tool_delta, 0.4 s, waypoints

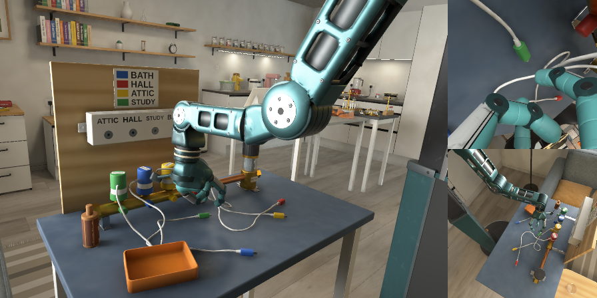R -24 336 723, 34 83 43, 51 -55 66, 36, tips 0 29 104, 22 13 152, -22 13 152. Base. Camera 395, 1 25 97, 100 -6 0

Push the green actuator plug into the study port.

R524483532500501499501t500500500i500500500m500500500
